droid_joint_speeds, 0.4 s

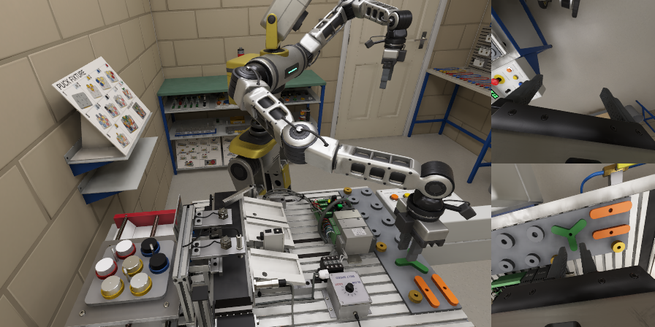R joints 71 32 -62 40 -114 89 -33, 589 -368 935, 0 0 -100, 60 -80 0, 25. L joints -32 133 43 109 -56 81 -136, 396 244 1162, 0 0 -100, 0 100 0, 110. Torso joints 478. Base. Camera 520 -954 1485, -47 71 -53, 85 53 -4

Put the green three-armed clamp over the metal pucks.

[-0.05, -0.04, -0.01, -0.09, -0.01, -0.09, -0.02, 0.78, 0.00, 0.00, 0.00, 0.00, 0.00, 0.00, 0.00, 0.00, 0.000, 0.000, 0.000, 0.000]
